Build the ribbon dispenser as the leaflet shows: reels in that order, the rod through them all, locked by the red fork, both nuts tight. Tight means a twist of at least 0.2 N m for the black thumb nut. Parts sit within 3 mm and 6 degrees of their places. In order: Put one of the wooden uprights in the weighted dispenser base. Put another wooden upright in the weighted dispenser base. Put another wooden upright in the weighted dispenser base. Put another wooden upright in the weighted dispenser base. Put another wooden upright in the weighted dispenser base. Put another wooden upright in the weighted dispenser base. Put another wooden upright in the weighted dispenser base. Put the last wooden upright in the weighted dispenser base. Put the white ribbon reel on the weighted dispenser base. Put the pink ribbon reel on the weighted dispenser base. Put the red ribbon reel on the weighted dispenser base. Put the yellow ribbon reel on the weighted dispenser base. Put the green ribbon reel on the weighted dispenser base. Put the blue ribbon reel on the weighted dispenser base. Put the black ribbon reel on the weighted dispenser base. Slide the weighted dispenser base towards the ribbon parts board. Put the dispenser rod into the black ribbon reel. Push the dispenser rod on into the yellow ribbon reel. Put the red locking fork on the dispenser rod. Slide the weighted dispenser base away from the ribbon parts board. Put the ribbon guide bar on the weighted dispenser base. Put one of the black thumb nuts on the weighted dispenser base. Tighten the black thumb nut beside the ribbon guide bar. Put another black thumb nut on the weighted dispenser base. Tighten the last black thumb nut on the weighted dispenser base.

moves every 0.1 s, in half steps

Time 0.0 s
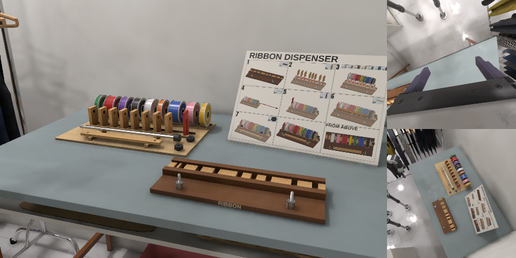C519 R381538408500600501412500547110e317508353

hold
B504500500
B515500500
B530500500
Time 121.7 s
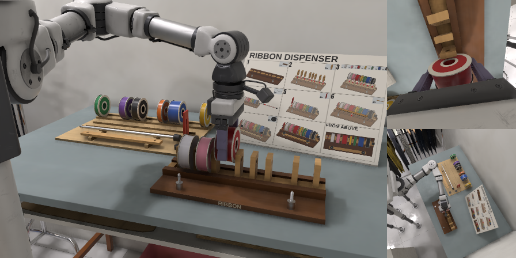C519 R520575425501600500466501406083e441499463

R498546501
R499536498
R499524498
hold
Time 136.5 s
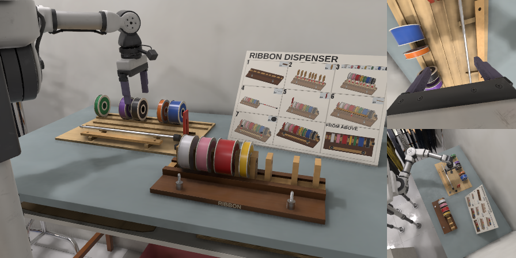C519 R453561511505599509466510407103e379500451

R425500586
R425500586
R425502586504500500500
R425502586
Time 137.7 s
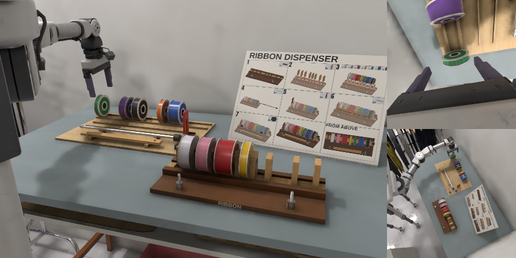C519 R412567557507599514467516407103e394511460

R501520502
R503512501
hold
R500502500
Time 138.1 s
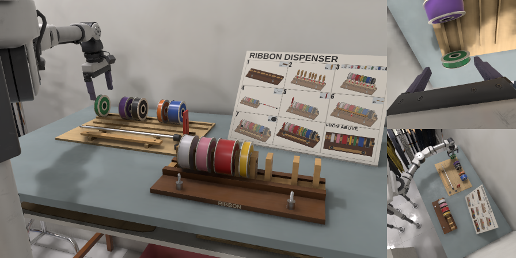C519 R412569557507599514467516407103e394513460

hold
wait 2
R497508490503500501500
R493518483504500500500
R493532488
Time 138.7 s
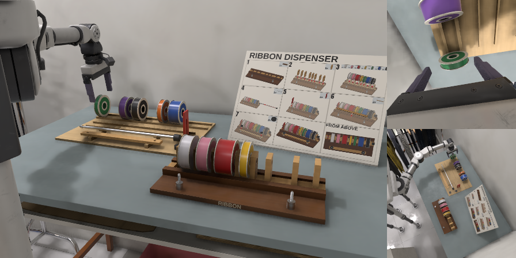C519 R411571555507598516467517407103e389513458

R500542500
R503546505
R502546508
R503540505
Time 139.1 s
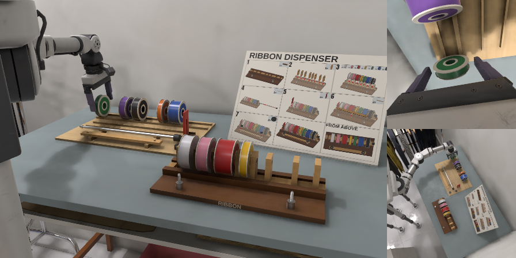C519 R411580556507598516467518407103e390518458

R502532503500500500474
R501518502
hold
hold
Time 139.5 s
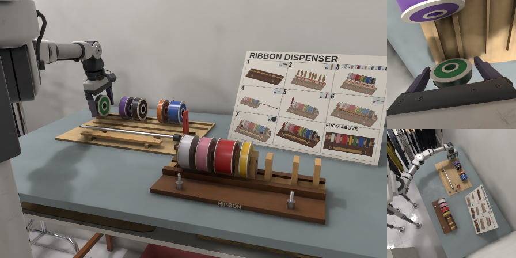C519 R412584557507598516467518407103e391520459

hold
hold
R498496501
R498480501
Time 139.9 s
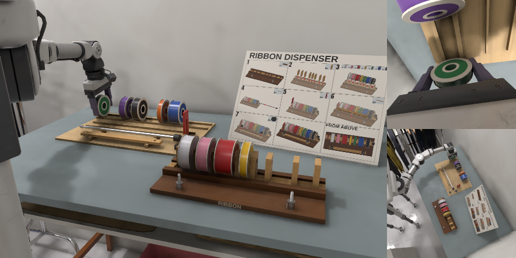C519 R412584557507598516467518407082e391520459

R500458500
R502428499
R506406494
R523398475
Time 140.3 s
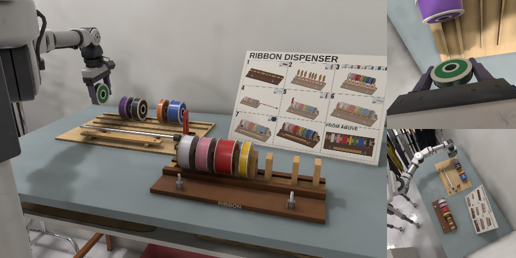C519 R412570556507598516467518407082e390513458

R545408450498500501500
R569440427
R585474411496500500500
R590496401
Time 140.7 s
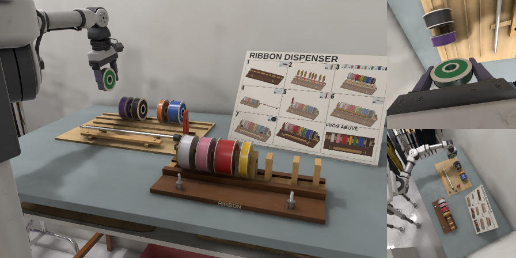C519 R425557542506599516466517407082e382503453

R592500400496500500500
R590500401496500500500
R592500400496500500500
R593502401496500500500
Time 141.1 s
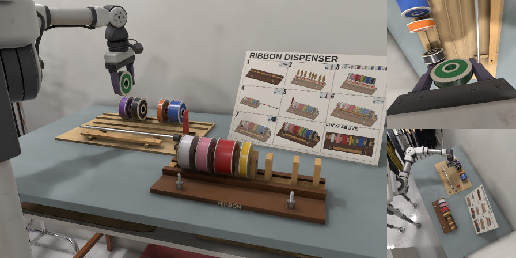C519 R444557521505599513466514407082e378499450

R593500401496500500500
R593500401495500499500
R592500400496500500500
R592500400496500500500
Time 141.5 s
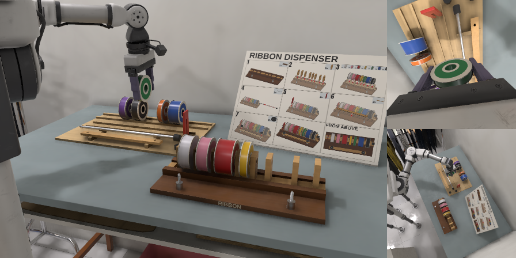C519 R464557499504599510467511406082e383495452

R591500402496500500500
R591500402496500500500
R591498402
R591498402496502500500
